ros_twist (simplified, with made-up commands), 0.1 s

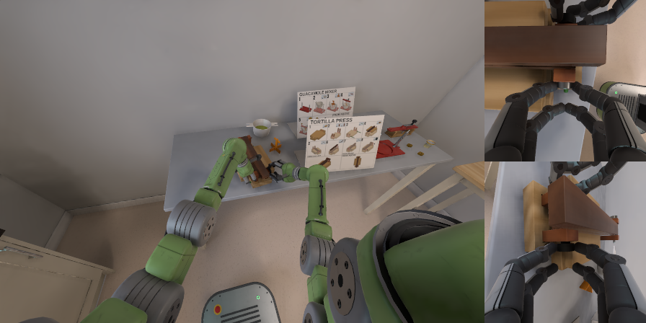R 605 -295 69, 70 41 -59, 62 7 78, 24, tips 18 -19 147, 18 21 147, -18 19 147, -18 -20 147. L 589 -164 69, 10 -30 -95, -99 -12 -7, 19, tips 18 16 147, 18 -19 146, -18 -6 143, -18 6 143. Base. Camera 111 -19 730, 66 -15 -74, -22 -98 0

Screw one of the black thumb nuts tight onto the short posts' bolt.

right_twist: {linear: {x: 0.000, y: 0.000, z: 0.000}, angular: {x: -0.16, y: 1.59, z: -0.03}}
right_gripper: {position: 0.006}
right_thumb: {thumb_x: 0.000, thumb_y: 0.111, thumb_z: -0.050}
right_index: {index_x: 0.000, index_y: -0.161, index_z: -0.068}
right_middle: {middle_x: 0.000, middle_y: -0.151, middle_z: -0.080}
right_ring: {ring_x: 0.000, ring_y: 0.154, ring_z: -0.072}
left_twist: {linear: {x: 0.000, y: 0.000, z: 0.000}, angular: {x: 0.00, y: 0.00, z: 0.00}}
left_gripper: {position: 0.003}
left_thumb: {thumb_x: 0.000, thumb_y: 0.000, thumb_z: 0.000}
left_index: {index_x: 0.000, index_y: 0.000, index_z: 0.000}
left_middle: {middle_x: 0.000, middle_y: 0.000, middle_z: 0.000}
left_ring: {ring_x: 0.000, ring_y: 0.016, ring_z: 0.006}
cmd_vel: {linear: {x: 0.000, y: 0.000}, angular: {z: 0.00}}
